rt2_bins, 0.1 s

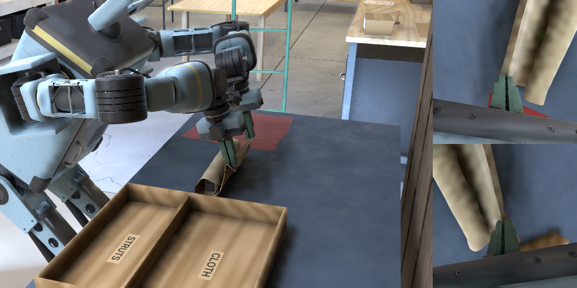R 516 -96 887, 29 1 -96, 96 0 29, 2. L 515 88 890, 30 -1 -96, -96 0 -30, 2. Base. Camera 863 -1328 1497, -27 87 -40, 95 30 1

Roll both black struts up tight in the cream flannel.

0 117 128 131 128 117 128 250 116 128 131 128 117 129 247 128 128 128
